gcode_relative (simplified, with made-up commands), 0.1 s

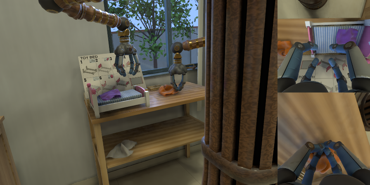R 669 -212 798, 0 0 -100, -18 98 0, 0, tips 0 -6 176, 12 -1 180, -1 12 178, -12 0 178. L 648 162 966, 0 1 -100, -69 73 0, 61, tips 0 40 179, 40 0 179, 0 -40 179, -40 0 179. Base. Camera -446 514 1144, 90 -34 -26, -37 -92 -8

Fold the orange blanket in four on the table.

T1 G91 G1 X0.4 Y0.1 Z4.5
